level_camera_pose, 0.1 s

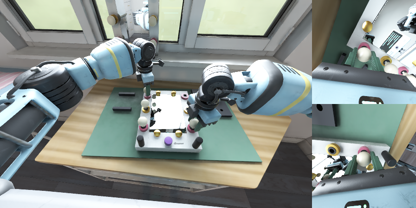R 156 368 227, 0 100 0, 29 0 -96, 39. L -48 367 433, 0 100 0, 31 0 -95, 39. Base. Camera 459, 0 74 67, 100 0 0
R539592307500600500529500404039 L488592358500600500531500405039 B500500500

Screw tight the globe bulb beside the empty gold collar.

R539592307501600499514499401054 L488592358500600500503500400036
